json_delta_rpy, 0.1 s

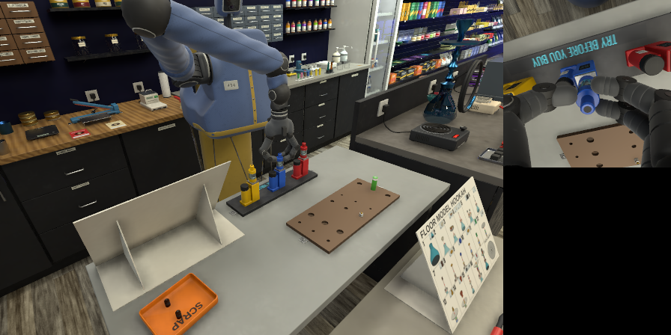R 539 -29 133, 0 -1 -100, 11 99 -1, 16, tips 0 -22 159, 15 13 158, -15 21 160. Base. Camera 1379 -538 640, -80 37 -48, 44 89 -5

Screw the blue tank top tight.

{"arm": {"rotation": {"roll": 0.1, "pitch": 0.1, "yaw": -4.5}, "grip": 0.01, "thumb": {"thumb_x": 0.0, "thumb_y": -2.8, "thumb_z": 1.7}, "middle": {"middle_x": 0.0, "middle_y": 2.4, "middle_z": 0.9}}}
